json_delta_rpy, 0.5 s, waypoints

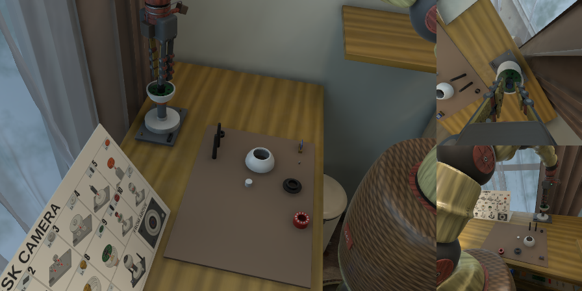R 699 -398 198, 1 0 -100, 78 -63 1, 28. Camera 541 537 829, -2 -72 -69, -100 -4 6

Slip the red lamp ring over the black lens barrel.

{"arm": {"position": {"x": -64.8, "y": 55.5, "z": 41.6}, "grip": 0.40}}
